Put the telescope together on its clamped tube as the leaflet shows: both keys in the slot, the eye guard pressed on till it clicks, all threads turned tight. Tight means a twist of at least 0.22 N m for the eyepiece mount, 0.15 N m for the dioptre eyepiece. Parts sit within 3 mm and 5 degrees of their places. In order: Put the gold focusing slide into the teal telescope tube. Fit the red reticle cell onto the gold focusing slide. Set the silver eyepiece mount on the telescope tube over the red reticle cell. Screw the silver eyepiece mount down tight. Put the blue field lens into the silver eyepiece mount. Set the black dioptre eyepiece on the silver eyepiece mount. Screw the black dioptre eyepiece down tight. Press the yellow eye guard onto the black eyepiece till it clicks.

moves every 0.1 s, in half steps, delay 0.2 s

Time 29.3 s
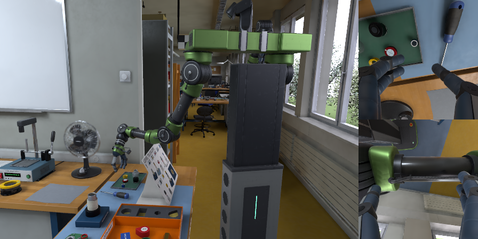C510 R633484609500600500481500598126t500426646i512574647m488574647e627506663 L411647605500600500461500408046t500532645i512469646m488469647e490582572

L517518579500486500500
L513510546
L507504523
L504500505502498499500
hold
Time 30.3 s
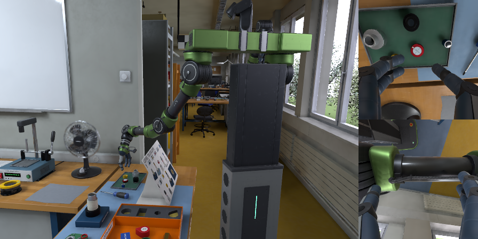C510 R633484609500600500481500598126t500425646i512574647m488574647e627506663 L414652624500600500472500404046t500532645i512469646m488469647e482573586

L503492497e499494503
Le497486503
hold
hold
L502500499500502500500
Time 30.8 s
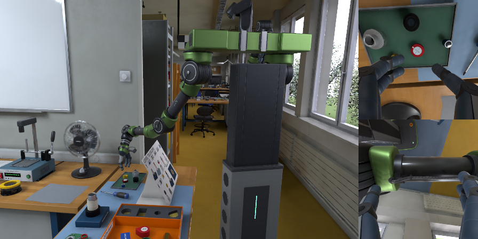C510 R633485609500600500481500598126t500425646i512574647m488574647e627506663 L414652624500600500472500404046t500532645i512469646m488469647e482573586

L502516499500514500500
L502534499500526500500
L502550499500538500500
L502556499501544502500
L502560499501548502500
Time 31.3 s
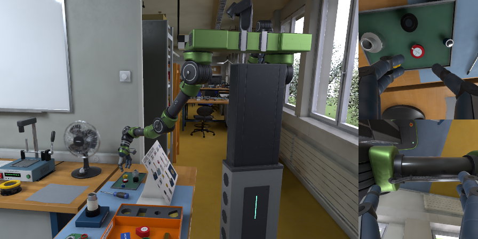C510 R633485609500600500481500598126t500425646i512574647m488574647e627506663 L414656624501600500462500408046t500532645i512469646m488469647e483573586

L501562497501548502500
L502562499503548501500
L500560500503546501500t500496500i500504500m500504500
L502552499500534500500t500495500i500505500m500505500
L501542497i500505500m500505500
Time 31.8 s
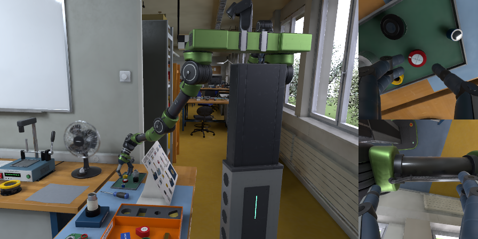C510 R633485609500600500481500598126t500425646i512574647m488574647e627506663 L414668624500600500436500423046t500532645i512469646m488469647e483573587

L501528497t500495500i500505500m500505500
Lt500495500i500505500m500505500
Lt500495500i500505500m500505500
Lt500498499i500502499m500502499
Lt500492497i500506498m500506498
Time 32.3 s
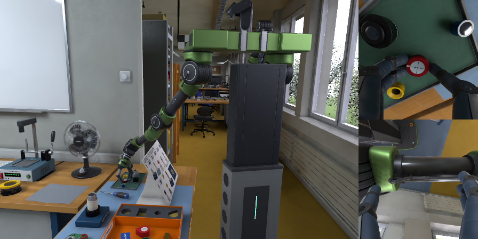C510 R633485609500600500481500598126t500425646i512574647m488574647e627506663 L413675625500600499428500431033t500526646i512475647m488476647e479568591

Lt500486495i500511497m500510497
L503484497t500484495i500512497m500512497
L504460499
L505434494503496501500i500513496
L503416491503488501500
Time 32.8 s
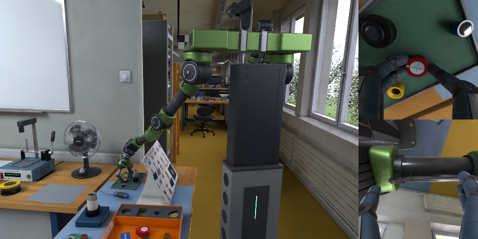C510 R633485609500600500481500598126t500425646i512574647m488574647e627506663 L413674624500600499428500431030t500524644i512476646m488476646e481570589

L503418476500470500500m500513496
L498434461500444500500
L495454445500422500500
L491470438500406500500
L490480434499400498500
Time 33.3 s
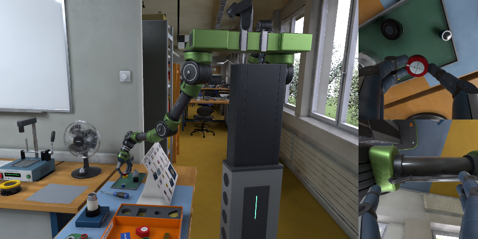C510 R633485608500600500481500598126t500425646i512574647m488574647e627506663 L413660620499600500447500415030t500523644i512476646m488476646e486577582

L489482432500398500500
L492484429503398501500
L494482428507400508500
L495484430513402515500
L497486432520404523500
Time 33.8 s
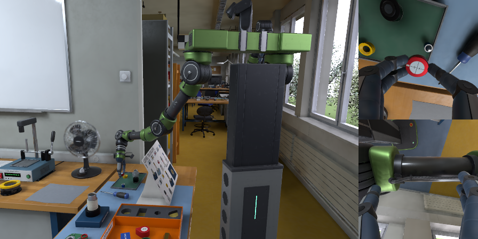C510 R633484609500600500481500598126t500425646i512574647m488574647e627506663 L411657607497600502515502401030t500523644i512476646m488476646e479575578

L498486434523406526500
L498486434525406526500
L496484434528404521500
L495486432528404514500
L493486433528404508500
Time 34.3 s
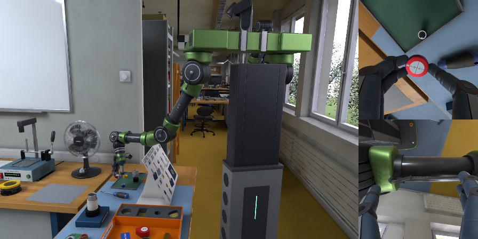C510 R633484608500600500481500598126t500425646i512574647m488574647e627506663 L409655595479597508566520428030t500523645i512476646m488477646e486581568

L493486431528402502500
L491484432527402498500
L493482431527402493500
L491482432524404490500
L491480432522404485500
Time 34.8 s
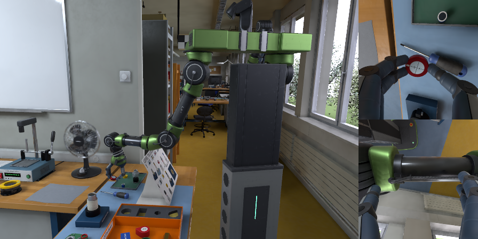C510 R633485608500600500481500598126t500425646i512574647m488574647e627506663 L407652580469595508595531497030t500523645i512476646m488477646e491585557

L491482433521404479500
L490480434517404474500
L490480436513404469500
L490480436510406465500
L490478436507406464500
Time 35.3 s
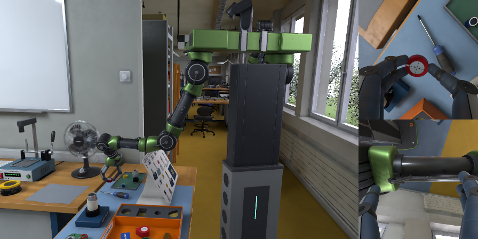C510 R633485608500600500481500598126t500425645i512574647m488574647e627506663 L405648567480598503578515561030t500523645i512476646m488476646e488585550

L490478436505404469500
L490478434505402477500
L493478433504400486500
L493476433502398493500
L493476433501398497500
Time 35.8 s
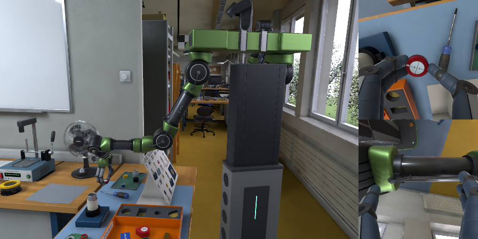C510 R633484608500600500481500598126t500425645i512574647m488574647e627506663 L402645554499600500524500597030t500523645i512476646m488476646e485583545

L493476433500398500500
L493476433500398500500
L493480431500398500500
L493482431501398502500
L491486432501398502500
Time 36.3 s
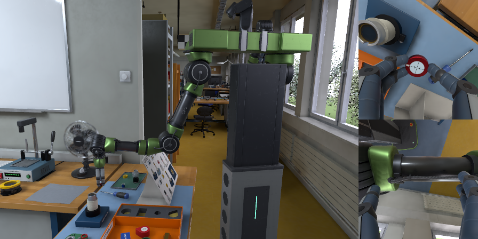C510 R633485608500600500481500598126t500425645i512574647m488574647e627506663 L401641542500600500461500592030t500523645i512476646m488476646e491586542

L493490431499398503500
L491496433499398503500
L491502433498398501500
L493504437501402502500
L492504442501412502500
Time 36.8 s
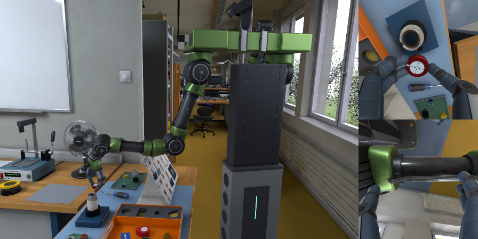C510 R633485608500600500481500598126t500424645i512574647m488574647e627506663 L398639527500600500407500538030t500523645i512476646m488476646e498588542

L494502456499434503500
L498500473498460501500
hold
L501498496
L501498497
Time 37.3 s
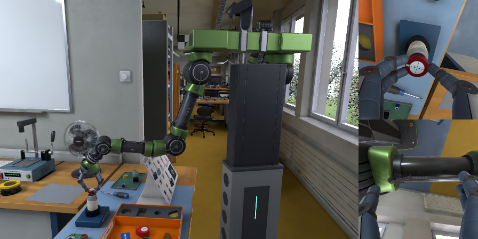C510 R633484608500600500481500598126t500425645i512574647m488574647e627506663 L397640520500600500400500496030t500523645i512476646m488476646e498588541

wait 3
Lt500487496
L503498497
hold
hold
L503498497
L501498491 B502498500
L498498486 B505496500
L494498481 B508495500
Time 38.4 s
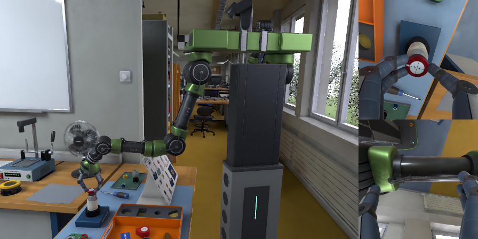C510 R633484608500600500481500598126t500425645i512574647m488574647e628506663 L397640519500600500400500495030t500523645i512476646m488477646e499588542

L493496477 B510494500
L491498471 B511493500
L489498466 B512492500
L488498462 B512492500
L488498464 B511492500
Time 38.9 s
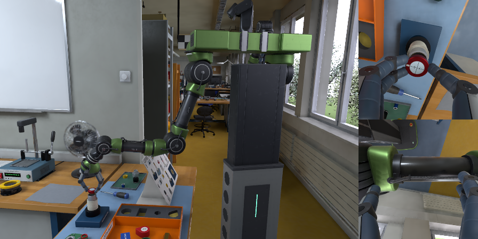C510 R635485613500600500481500598126t500425645i512574647m488574647e630506667 L398640520500600500400500495030t500523645i512476646m488477646e498587545

L490498468 B509494500
L492498473 B508495500
L493498479 B506497500
hold
L499500492
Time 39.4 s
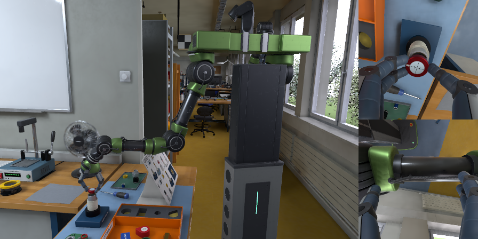C510 R638485620500600500481500598126t500425646i512574647m488574647e632506674 L397640520500600500400500495030t500523645i512476646m488477646e497585548

hold
L501498496
hold
hold
hold
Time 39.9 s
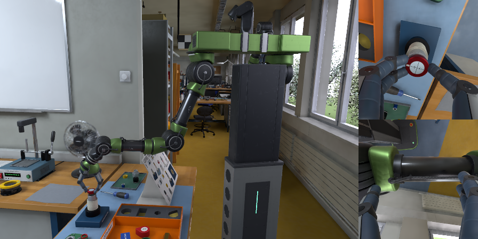C510 R638484620500600500481500598126t500425646i512574647m488574647e632506674 L397640519500600500400500495030t500523645i512476646m488477646e496585548

hold
hold
hold
L501504497500490500500
L504508499500480500500
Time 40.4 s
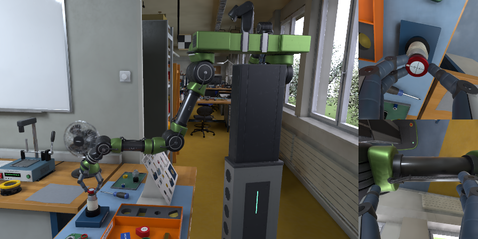C510 R638485620500600500481500598126t500425646i512574647m488574647e632506674 L397640519500600500400500495030t500523645i512476646m488477646e496585548

L504512501500480500500
L503514501500484500500
L502516499
L502514499
L501510497
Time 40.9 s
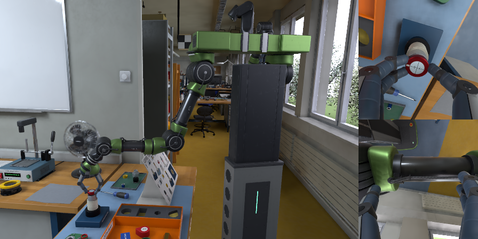C510 R638485620500600500481500598126t500425646i512574647m488574647e632506674 L397642519500600500401500485030t500523645i512476646m488477646e496585549

hold
hold
hold
hold
L502502499
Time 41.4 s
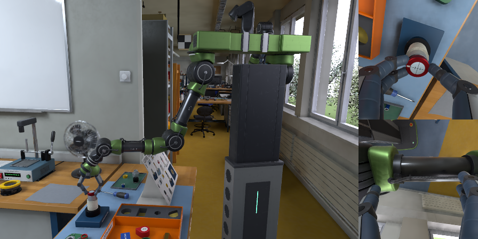C510 R638485620500600500481500598126t500425646i512574647m488574647e632506674 L397643519500600500401500484030t500524645i512477645m488477646e496585549

L504500499
L504498499
L502500499
L502502499
L503504501
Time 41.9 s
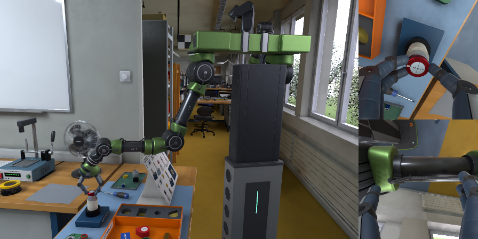C510 R638485620500600500481500598126t500425646i512574647m488574647e632506674 L397643519500600500401500484030t500524645i512477646m488477646e496585549

L502506499
L504508499
L504508499
hold
hold
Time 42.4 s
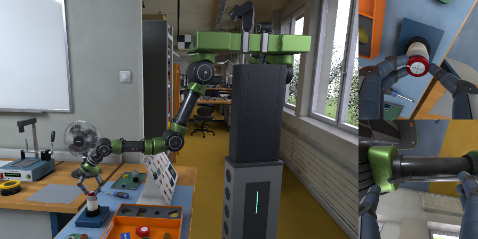C510 R638485620500600500481500598126t500425646i512574647m488574647e632506674 L397643520500600500401500484030t500524645i512477645m488477646e496585549

L502504499
L502500499
L502496499
L502494499
L502494499
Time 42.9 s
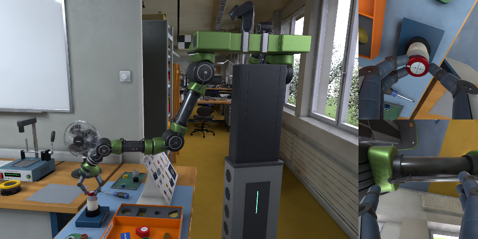C510 R638485620500600500481500598126t500425646i512574647m488574647e632506674 L397643520500600500401500484030t500524645i512477645m488477646e496585549

hold
hold
hold
hold
hold
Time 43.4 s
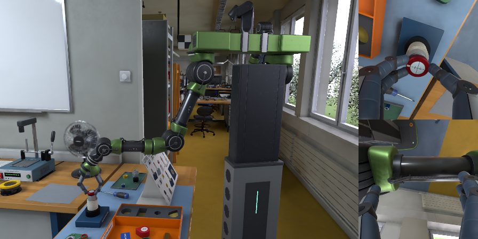C510 R638484620500600500481500598126t500425646i512574647m488574647e632506674 L397643520500600500401500484030t500524645i512477646m488477646e496585549

L503498497
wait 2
L504498499
L504502499
L504504499
L504508499
L504508499
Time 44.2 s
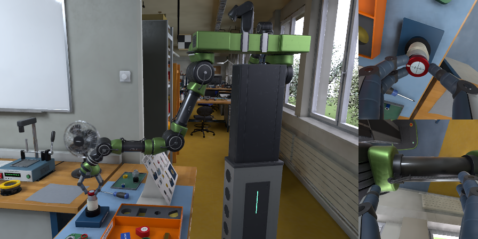C510 R638484620500600500481500598126t500425646i512574647m488574647e632506674 L397643520500600500401500484030t500524645i512477646m488477646e497585549

hold
hold
L501500497
hold
hold
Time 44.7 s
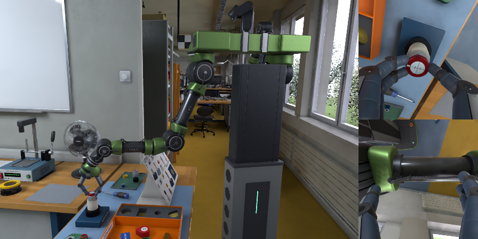C510 R638484620500600500481500598126t500425646i512574647m488574647e632506674 L397644520500600500401500484030t500524645i512477646m488477646e497585549

Lt500489497i500509498m500509497
Lt500496499i500503499m500503499
Lt500501500i500499500m500499500
Lt500502500i500498500m500498500
Lt500503500i500497500m500497500
Lt500504500i500496500m500496500
Lt500505500i500495500m500495500
hold
Lm500497500
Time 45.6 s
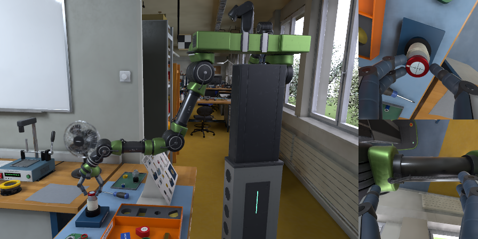C510 R638484620500600500481500598126t500425646i512574647m488574647e632506674 L397644520500600500401500484039t500529645i512472646m488473646e497585549

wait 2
L502496499
Lt500501501
L502488499
L503478501
L500460515500508500500
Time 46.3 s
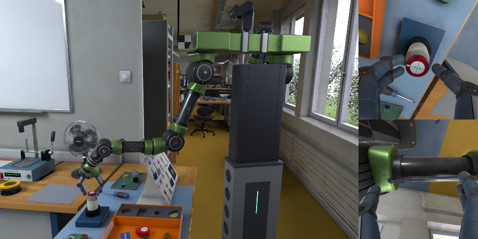C510 R638484620500600500481500598126t500425646i512574647m488574647e632506674 L397644520500600500401500484046t500532646i512469646m488469646e497585549

L498452534500516500500t500504500i500495501m500495501
L492466574500536500500t500505500
L488492613500554500500
L483514644500568500500i500498500m500498500
L481524657502574499500
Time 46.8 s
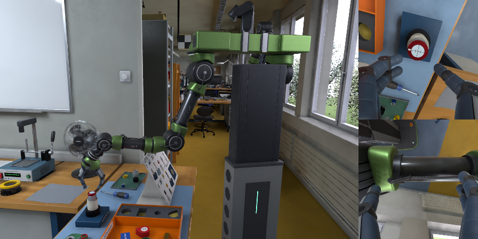C510 R638484620500600500481500598126t500425646i512574647m488574647e632506674 L396637527500600500400500496054t500536646i512465647m488465647e497586550

L481528664502576499500
L483528665503576501500
L491528664503578501500
L500528664503578501500
L510528663503580501500
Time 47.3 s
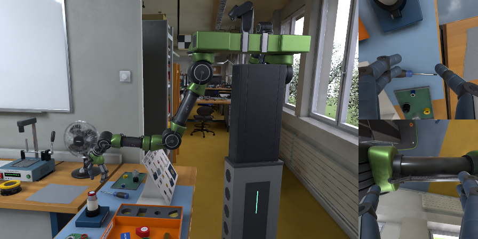C510 R638484620500600500481500598126t500425646i512574647m488574647e632506674 L392643559500600499411501545056t500537646i512464647m488464647e494585557

L520530663503582501500
L532530662503582501500
L544530660502582499500
L557530654502580499500
L567528651502580499500
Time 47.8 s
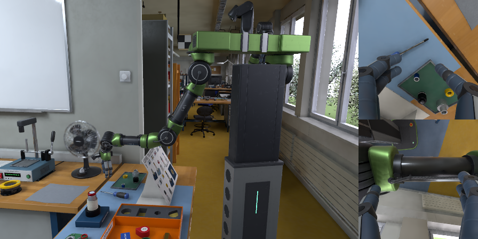C510 R638485620500600500481500598126t500425646i512574647m488574647e632506674 L396650595500600499454501589056t500537646i512464647m488464647e489583566

L578528645502578499500
L585528643502578499500
L590528639502578499500
L592526637502576499500
L589524629502572499500
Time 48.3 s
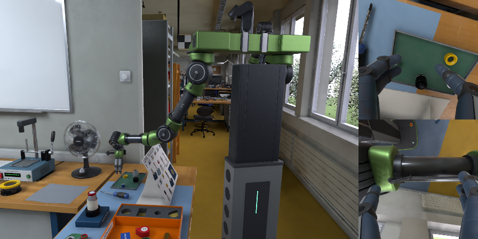C510 R638485620500600500481500598126t500425646i512574647m488574647e632506674 L411656625500600499507501600056t500537646i512464647m488464647e488581577

L582522619502566499500
L566518595502552499500
L551514568502538499500
L531506538502524499500
hold
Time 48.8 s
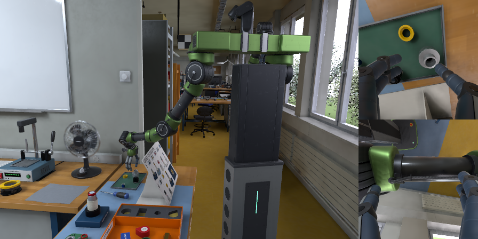C510 R638485620500600500481500598126t500425646i512574647m488574647e632506674 L425661647500600500548501588056t500537646i512464647m488464647e487577588

hold
hold
L502498499
L502498499
hold
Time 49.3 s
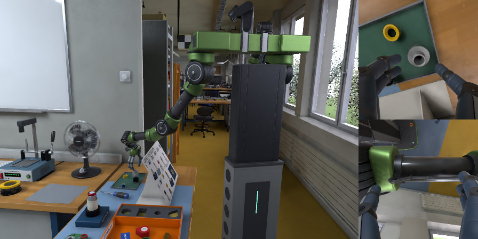C510 R638484620500600500481500598126t500425646i512574647m488574647e632506674 L427661650500600500552500585056t500537646i512464647m488464647e486576589

L504506499
L504522499
L503540501
L503554503
L501554504t500495500i500505500m500505500
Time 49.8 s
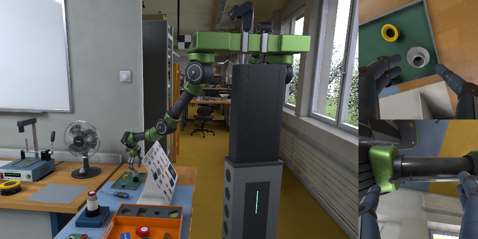C510 R638485620500600500481500598126t500425646i512574647m488574647e632506674 L427664650500600500552500585056t500537646i512464647m488464647e485575590

L503546501
L503530497t500495500i500505500m500505500
Lt500494500i500506500m500506500
Lt500494500i500506500m500501500
Lt500494500i500506500
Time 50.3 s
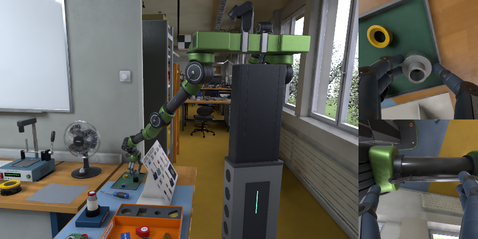C510 R638485620500600500481500598126t500425646i512574647m488574647e632506674 L427674650500600500552500585045t500532646i512470647m488469647e476565597

Lt500492497i500506498m500507498
Lt500484495i500512497m500514497
L504496499t500481493i500515495m500517495
L502480499t500480493i500517495m500517495
L502462499t500480493i500518495m500518495
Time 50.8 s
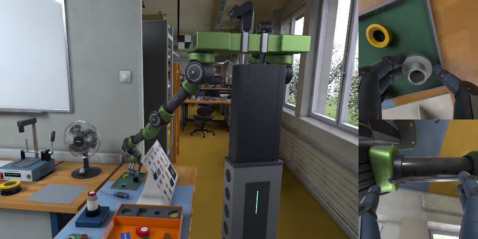C510 R638485620500600500481500598126t500425646i512574647m488574647e632506674 L427674650500600500552500585041t500529645i512471647m488470647e475565597

L503440497
L504408492500498500500
L502390479500492500500
L492400450500478500500
L485426421500464500500
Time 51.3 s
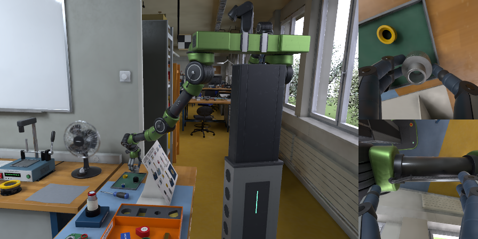C510 R638485620500600500481500598126t500426646i512574647m488574647e632506674 L427661650500600500551500586040t500528645i512471647m488471646e486576589

L481454399500454500500
L478470390500450500500
L476478386500450500500
L476482386498450501500
L477484388498450501500
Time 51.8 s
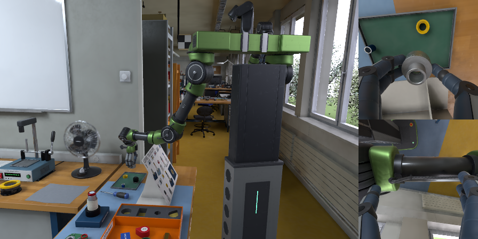C510 R638484620500600500481500598126t500425646i512574647m488574647e632506674 L423651632500600501525499597040t500528645i512471647m488471646e496584577

L477484388498448501500
L477482388500448500500
L476482386500448500500
L477482388500448500500
L477482388500448500500
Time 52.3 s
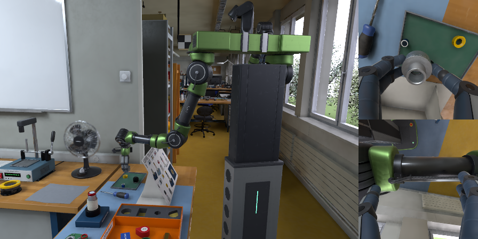C510 R638485620500600500481500598126t500425646i512574647m488574647e632506674 L418648609500600501489499599040t500528645i512471647m488471646e503588568

L477482388498448501500
L477480388498450501500
L477478388498450501500
L476478386500450500500
L476478386500448500500
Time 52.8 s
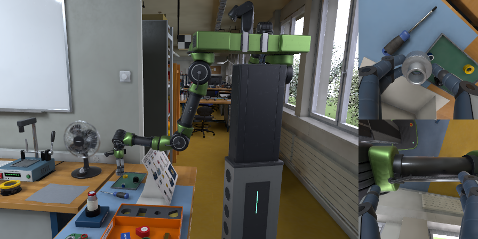C510 R638485620500600500481500598126t500425645i512574647m488574647e632506674 L413645587500600500455500589040t500528645i512471647m488471646e507589562

L476478386500448500500
L477476388498448501500
L477476388498448501500
L477474388498450501500
L477474388498450501500
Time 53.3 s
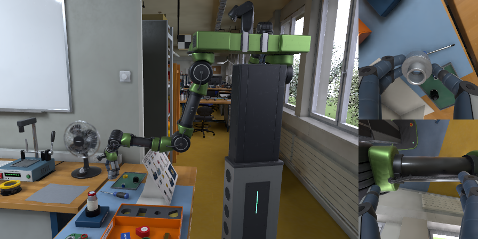C510 R638485620500600500481500598126t500425645i512574647m488574647e632506674 L407640565500600501426500568040t500528645i512471647m488471646e506589558

L477474388500450500500
L477474388500448500500
L476478386498448501500
L477484388498448501500
L477492388498450501500
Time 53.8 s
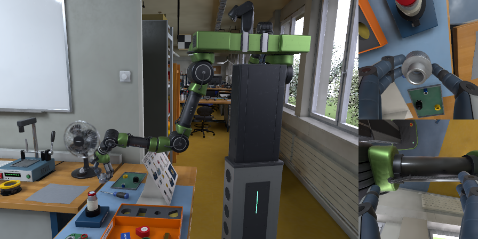C510 R638485620500600500481500598126t500425645i512574647m488574647e632506674 L402636542500600501407500537040t500528645i512471647m488471646e502588554

L478498392500452500500
L481502407498458501500
L488504428498468501500
L492502456498480501500
hold
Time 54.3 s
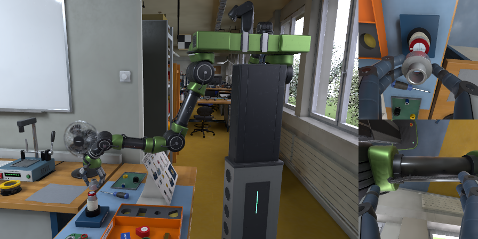C510 R638484620500600500481500598126t500424645i512574647m488574647e632506674 L397636522500600500400500507040t500528645i512471647m488471646e497585548

hold
hold
hold
L503508497
L503520497t500485496i500514496m500514497
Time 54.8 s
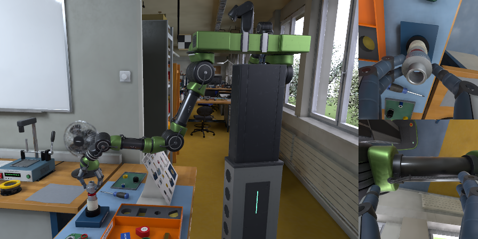C510 R638485620500600500481500598126t500425645i512574647m488574647e632506674 L397636520500600500400500503040t500528645i512471647m488471646e496585548

L503528497t500489498i500512497m500511498
L503530497t500491498i500510497m500509498
L504530499t500492499i500508498m500508499
L504528499501506502500t500493499i500507498m500507499
L502520499500542500500t500493499
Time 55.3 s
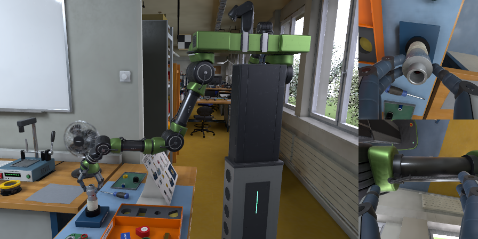C510 R638484620500600500481500598126t500425645i512574647m488574647e632506674 L397641520500600500400500503041t500529645i512472646m488471646e496585548

L502510499500584500500t500493499i500506499m500506499
L502504499500616500500t500494499m500505499
L502504499503632501500i500505499
L503502501503638501500t500494499m500504499
L503502501503640501500
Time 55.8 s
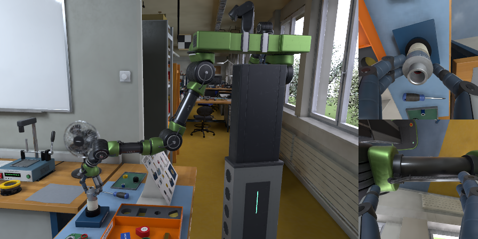C510 R638485620500600500481500598126t500425645i512574647m488574647e632506674 L397643520501600499410501544042t500530646i512472646m488471647e493583545

L503502501502640499500
L502502499502640499500
L502502499502640499500t500493498m500505499
L504500499504634499500t500494499i500504499m500504499
L504498501503598497500t500498500i500501500m500501500
